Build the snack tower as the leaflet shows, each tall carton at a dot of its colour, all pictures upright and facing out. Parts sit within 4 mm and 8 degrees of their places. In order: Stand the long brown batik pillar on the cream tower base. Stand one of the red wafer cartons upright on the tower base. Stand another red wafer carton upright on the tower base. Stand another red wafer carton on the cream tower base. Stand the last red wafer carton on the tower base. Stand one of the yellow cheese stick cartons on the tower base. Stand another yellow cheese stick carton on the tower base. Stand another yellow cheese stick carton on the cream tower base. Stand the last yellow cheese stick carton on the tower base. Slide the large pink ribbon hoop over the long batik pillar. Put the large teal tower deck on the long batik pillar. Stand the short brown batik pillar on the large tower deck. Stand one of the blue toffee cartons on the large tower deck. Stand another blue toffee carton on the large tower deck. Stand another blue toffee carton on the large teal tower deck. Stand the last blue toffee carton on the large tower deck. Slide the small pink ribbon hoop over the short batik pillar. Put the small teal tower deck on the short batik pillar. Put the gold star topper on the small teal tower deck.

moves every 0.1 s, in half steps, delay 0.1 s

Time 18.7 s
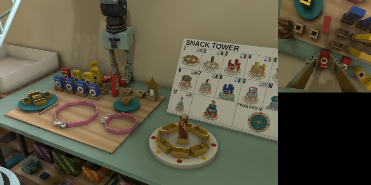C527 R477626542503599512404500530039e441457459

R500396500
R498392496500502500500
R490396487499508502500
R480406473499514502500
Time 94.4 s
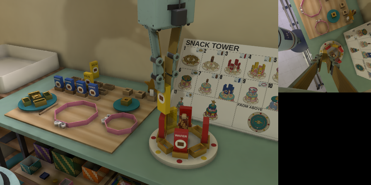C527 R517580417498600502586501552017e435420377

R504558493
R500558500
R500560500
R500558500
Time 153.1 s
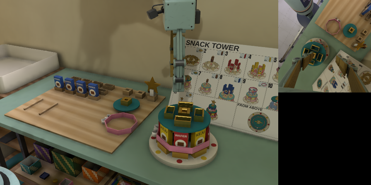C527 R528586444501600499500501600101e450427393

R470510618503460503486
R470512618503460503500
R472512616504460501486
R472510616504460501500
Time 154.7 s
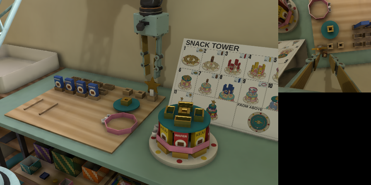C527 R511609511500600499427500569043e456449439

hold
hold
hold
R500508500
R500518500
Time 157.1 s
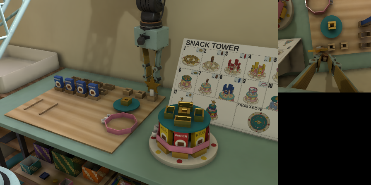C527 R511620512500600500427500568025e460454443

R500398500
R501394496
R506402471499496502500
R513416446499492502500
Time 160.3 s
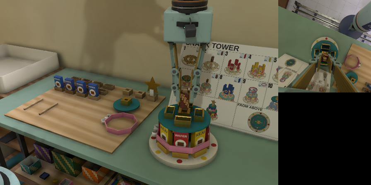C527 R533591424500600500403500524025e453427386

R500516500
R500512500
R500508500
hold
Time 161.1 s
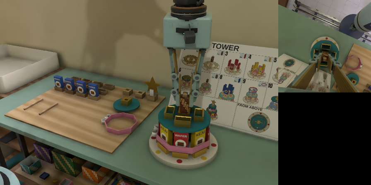C527 R532594424500600500403500524025e455428387

hold
R500490500
R500480500
R500456500
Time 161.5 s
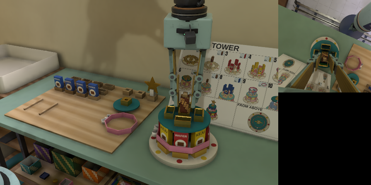C527 R533594424500600500403500524036e455428387

R500430500
R488414511500502500500
R469420531502504501500
R446446554500504500500
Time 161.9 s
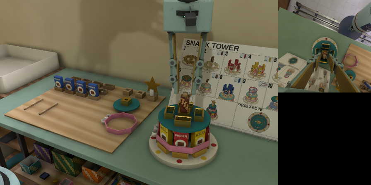C527 R532581424500600500403500524036e447424383

R430476569499506502500
R420502579500508503503
R421518580500508503500
R421526577503506503500
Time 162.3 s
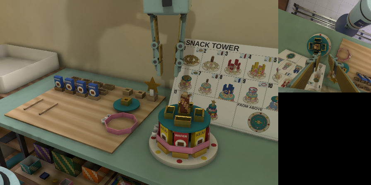C527 R519575437501600499404501528036e437422385

R421528577503506503500
R421528577505506504500
R421528577503506505500
R421528577503508505503
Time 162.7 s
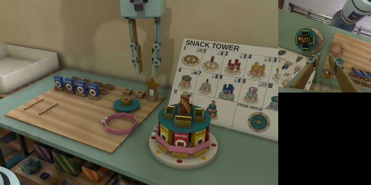C527 R503580453502600499406502533039e433422391

R421528577505508504500
R420528579505506504500
R420528579505506504500
R421530577503506503500
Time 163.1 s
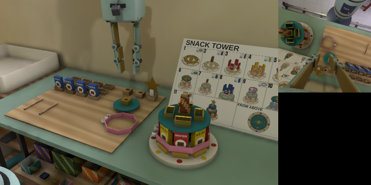C527 R487585468502600499407502538042e430423400

R419528576503508503500
R421528577505508504503
R421528577503506505500
R423532574503506505500
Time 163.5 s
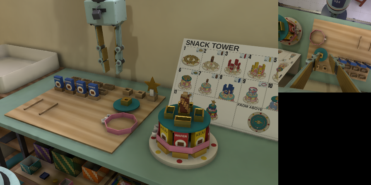C527 R471590484502600498410503543043e426426410

R425532573505506504500
R431536568505506504500
R436542562505506504500
R448550551
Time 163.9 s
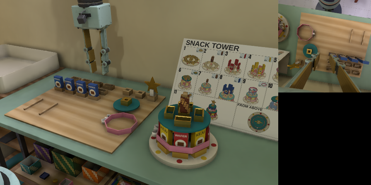C527 R456597499502600499412502547045e423429422

R461554538505504504500
R475550524
R490538512
R497522503
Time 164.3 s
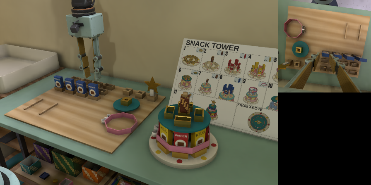C527 R448607507501600499413501549045e422434433

R501510498
hold
hold
R500500500500500500500
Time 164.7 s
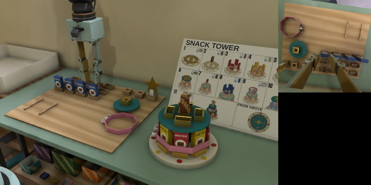C527 R448610507500600500413500549045e423435434

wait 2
R499508502
R499518502
R500528500
R500534500500500500497
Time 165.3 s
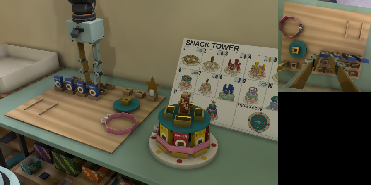C527 R448611507500600500413500549045e423436435

R500528500
R500518500
R498506499
R500504500
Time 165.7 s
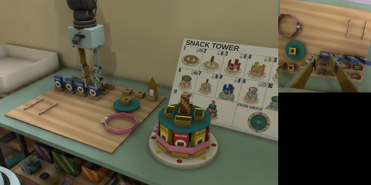C527 R448617507500600500413500549042e424439439

hold
R500500500500500500493
hold
hold
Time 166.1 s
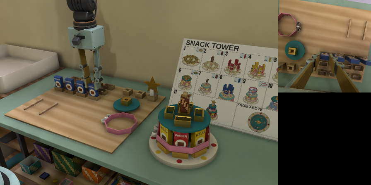C527 R448617507500600500413500549039e424439440

hold
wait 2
R500486500
R500466500
R501434498
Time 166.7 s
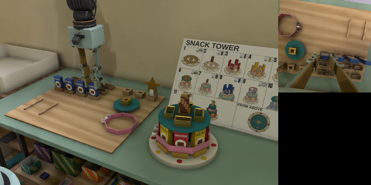C527 R447616507500600500413500549039e424438439

R501412498
R508396491
R515396481497498500500
R536408460499496502500
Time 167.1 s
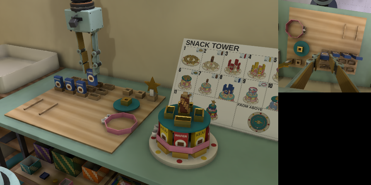C527 R448597506500600501413500549039e420431427

R555428439499494502500
R568448424499494502500
R573462418496494499500
R575470414495494496500
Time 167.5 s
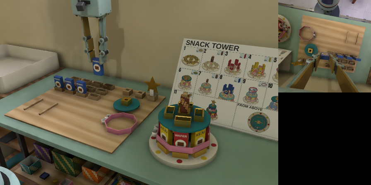C527 R459583493499600502411498545039e420425411

R578476414495494496500
R577478413495492496500
R578480414495492496500
R577478413495494496500
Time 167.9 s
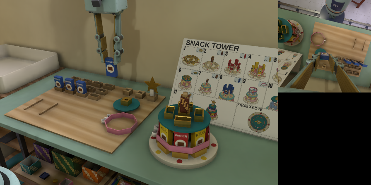C527 R475578476499600502409498540039e423421399

R578478411495494496500
R575478412495494496500
R577480413494492498500
R577478413494492498500
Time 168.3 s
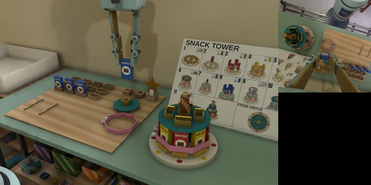C527 R490574458499600503407498536039e424420389

R577478413495494496500
R577478413495494496500
R577478413495494496500
R577480413494492498500
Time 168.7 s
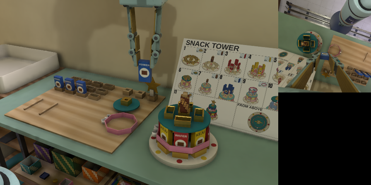C527 R506569441499600503405498531039e427419382

R576484415495492496500
R573492418494494495500
R568500424494494495500
R559516435
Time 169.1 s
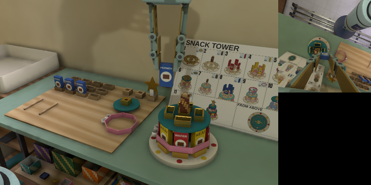C527 R521566424499600503404498527039e431419377

R550530445494496498500
R533546463
R519554480497498497500
R506560492
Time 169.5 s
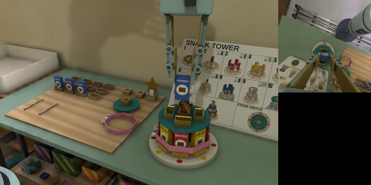C527 R529572414498600501403498524039e439421376

R501556498
R500546500
R500530500
hold
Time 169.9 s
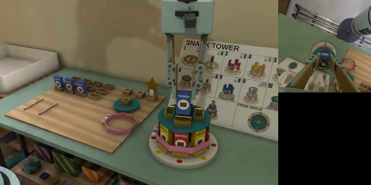C527 R530583413500600500403500524039e445423379

R500506500
R500500500
hold
R500500500
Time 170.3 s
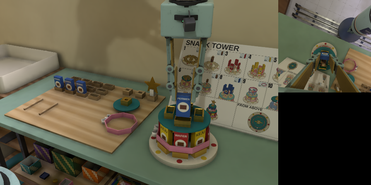C527 R530584413500600500403500524039e446423379

R500504500
R500510500
R501516498501500498500
R501520498
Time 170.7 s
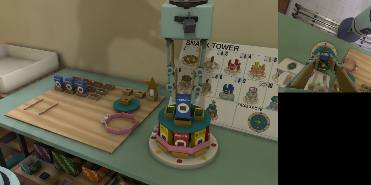C527 R530585413500600500403500524039e447424379

R498524499
R499524502
R499520502
R502516501
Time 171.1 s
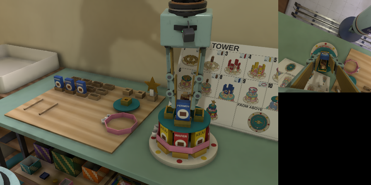C527 R530590413500600501403500524039e449425380

R500510500
hold
hold
R500502500500500500511
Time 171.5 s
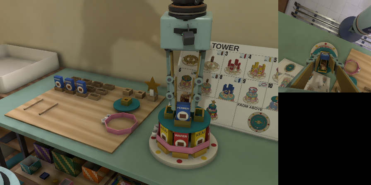C527 R530592413501600501403500524039e450425381

hold
hold
hold
R500492500
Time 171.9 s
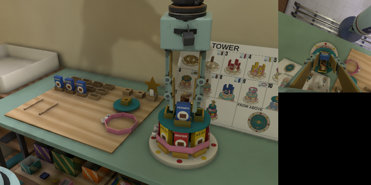C527 R530592413500600501403500524050e451425381

R500480500
R499454502
R496424505
R481416520500502500500
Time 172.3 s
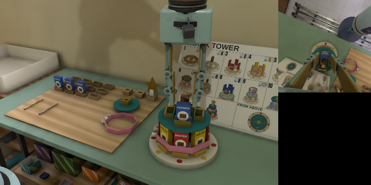C527 R530586414501600501403500524050e448424380

R453434547499504502500
R433466572499506502500
R423490581500506503500
R420508584502506504500
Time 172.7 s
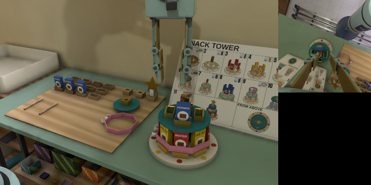C527 R520574424502600500404502527050e435420378

R419520586502506504500
R417524585503506503500
R417524585503506503500
R419524583505506504500
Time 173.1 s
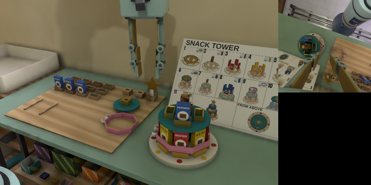C527 R504577441502600499405502532050e430420384

R419526586505506504500
R419524583503506505500
R417524585503506505500
R420526585506506505500
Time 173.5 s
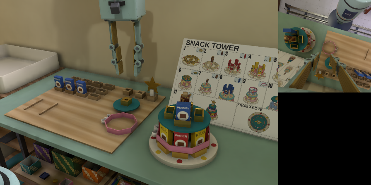C527 R488582458502600498407503536050e426420391

R419526586506506505500
R419524583505506504497
R419524583503506505497
R417524585503506505500
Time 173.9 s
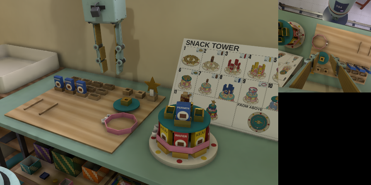C527 R471587475502600499408503540049e424422401

R419526586503506505500
R417526585505506504500
R419526583505506504500
R420528582505506504500
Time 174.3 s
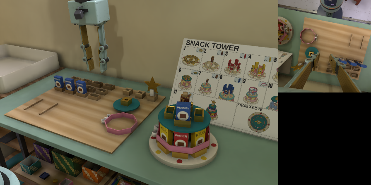C527 R455591492502600499410503544047e420425413

R424530580503506505500
R429532574503506505500
R433540569
R443548557505504504500
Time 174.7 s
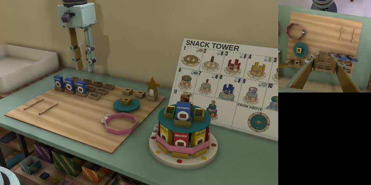C527 R441597508502600498412502548047e416430426

R457558543
R474554525
R488542511
R496524502
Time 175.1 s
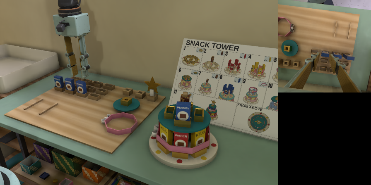C527 R433608515501600499413502550047e414436437

hold
R500504500
hold
hold
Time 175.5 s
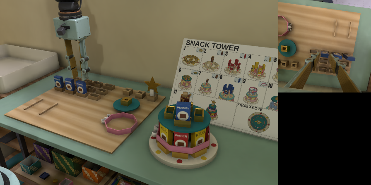C527 R433610515500600500413500550047e415437439

R500508500
R500518500
R500530500
R498534499500498500496
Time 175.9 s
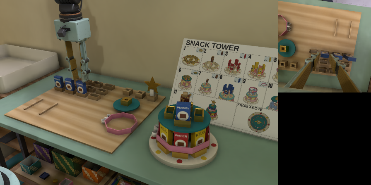C527 R433612515500600500413500550047e415437440

R500528500
R500520500
hold
hold
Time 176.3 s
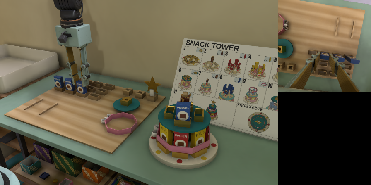C527 R433617515500600500413500549043e416440444

hold
R500500500500500500492
hold
hold
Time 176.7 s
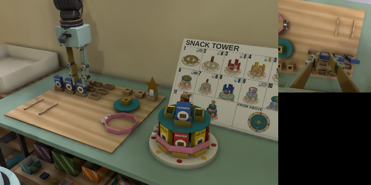C527 R433617515500600500413500549043e416440444

hold
hold
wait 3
R500486500
R500468500
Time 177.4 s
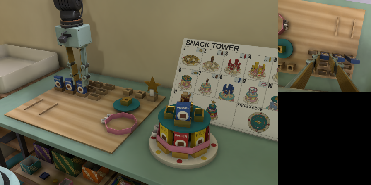C527 R433617515500600500413500549039e416440444

R500436500
R501414498500502500500
R510398488500506500500
R524402473499510502500
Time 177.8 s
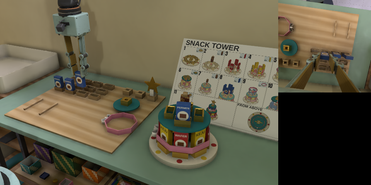C527 R433603515500600501413500550039e414435436

R547422453499518502500
R566444435497526500500
R578466424497532500500
R580478421496534499500
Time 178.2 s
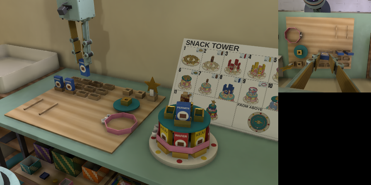C527 R443588505499600502421498561039e415427420

R583488418496534499500
R584490416495534496500
R584492416495534496500
R581490417495536496500
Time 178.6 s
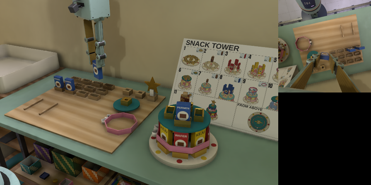C527 R460585488499600502438497579039e420424408

R581492417494534498500
R581492417497534497500
R584492416495534496500
R584492414495536496500
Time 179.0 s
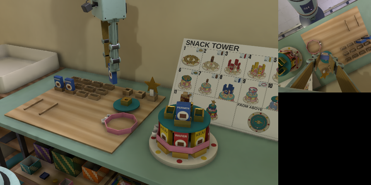C527 R476583472498600502459497591039e424422399

R584494416494536498500
R584492416494534498500
R583492418495534496500
R581492417494534495500
